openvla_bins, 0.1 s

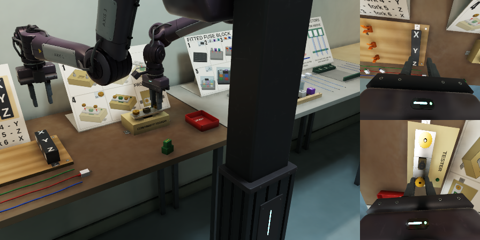R -94 -59 1305, 1 90 43, -70 -31 65, 24. L -451 -62 1076, 1 90 44, 84 -25 49, 36. Base. Camera 602, -1 -90 -44

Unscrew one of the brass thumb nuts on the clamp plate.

128 128 128 128 89 109 34 128 128 128 128 128 128 83 128 128 128
